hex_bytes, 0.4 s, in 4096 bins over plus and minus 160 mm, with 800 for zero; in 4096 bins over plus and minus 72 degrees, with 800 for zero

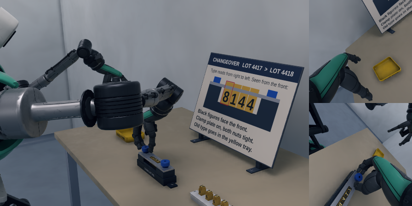R -43 442 1083, 1 100 -1, -65 1 76, 30, tips 15 24 125, 24 69 126, 6 69 125, -10 41 64, -22 40 57. L -167 353 1399, 0 100 0, -88 0 -48, 96, tips 15 12 123, 23 -106 124, 6 -106 125, -10 -40 66, -21 -39 60. Base. Camera 511, -1 27 96, 100 4 0

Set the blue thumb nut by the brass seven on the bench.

8088067F97F9807C03B0480080080080080080080080080080180180F7FE7FD80E800800800800800800000800800800800800800800800800800800800800800800800800800
